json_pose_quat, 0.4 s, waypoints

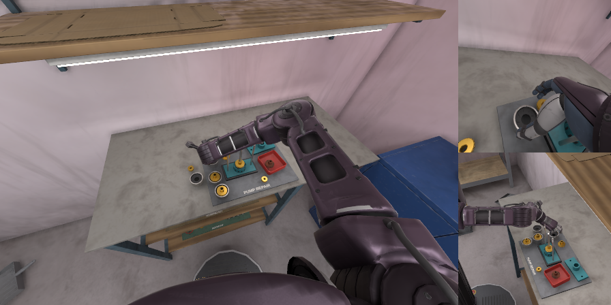R 552 16 978, 21 28 -94, 79 -61 0, 67, tips 13 -1 105, 20 79 105, 5 79 105, -8 34 55, -18 33 50. Base. Head -7 52. Camera 127 -11 1521, 62 -7 -78, -12 -99 0
{"arm": {"position": [0.552, 0.016, 0.978], "rotation": [0.079, -0.883, -0.436, -0.157], "gripper": 0.067, "thumb": [0.013, -0.001, 0.105], "index": [0.020, 0.079, 0.105], "middle": [0.005, 0.079, 0.105], "ring": [-0.008, 0.034, 0.055], "little": [-0.018, 0.033, 0.050]}, "base": [0.000, 0.000, 0.000], "head": [-0.122, 0.901]}

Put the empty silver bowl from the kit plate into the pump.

{"arm": {"position": [0.552, 0.014, 0.937], "rotation": [0.078, -0.883, -0.436, -0.157], "little": [-0.018, 0.033, 0.049]}}
